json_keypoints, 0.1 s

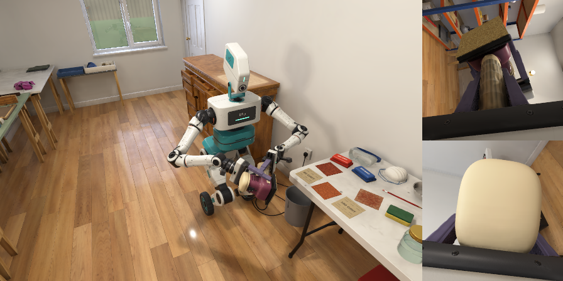R 645 -170 875, 80 54 -28, -18 -23 -96, 98. L 571 -144 878, 52 -85 3, -2 2 100, 39. Base. Camera 1350 -732 1669, -79 33 -52, 41 91 -4
{"right": {"points": [549.1, -234.1, 908.3, 655.1, -156.1, 931.4, 634.4, -183.2, 818.9]}, "left": {"points": [508.3, -42.0, 874.3, 570.6, -143.6, 907.4, 571.5, -145.0, 848.0]}, "base": [0.0, 0.0, 0.000]}

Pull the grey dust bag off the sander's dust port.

{"right": {"points": [548.8, -234.6, 912.3, 654.5, -158.4, 930.3, 635.6, -184.2, 827.3]}, "left": {"points": [506.4, -41.1, 875.4, 568.6, -142.7, 915.4, 569.8, -144.0, 840.9]}, "base": [-0.2, 0.0, 0.000]}
